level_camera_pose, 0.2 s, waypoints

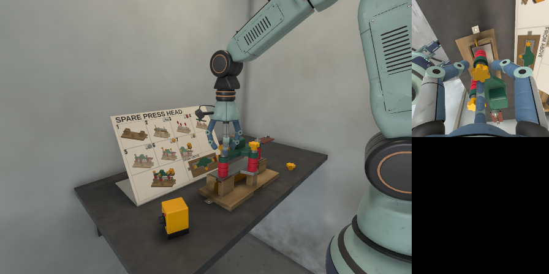R 60 217 612, 0 100 -1, 1 1 100, 47, tips 0 -32 147, 28 16 147, -27 16 146. Base. Camera 391, 0 29 96, 100 -1 0
R515554403500600499501501600047t500500500i500500500m500500500 B500500500

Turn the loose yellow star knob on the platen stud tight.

R515554403501600500456501590047t500499500
